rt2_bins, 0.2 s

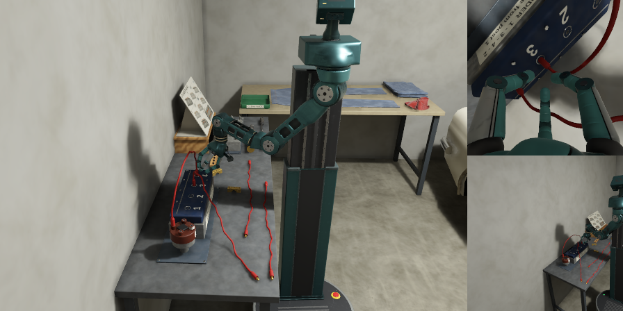R -139 -501 206, 22 -62 -76, 23 -72 65, 29, tips 0 -30 153, 17 10 152, -17 10 152. Base. Camera 1476 -385 1069, -90 2 -44, 2 100 -1

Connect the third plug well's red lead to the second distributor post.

0 138 137 151 101 131 104 204 128 128 128 128 128 128 128 128 128 128 128 128
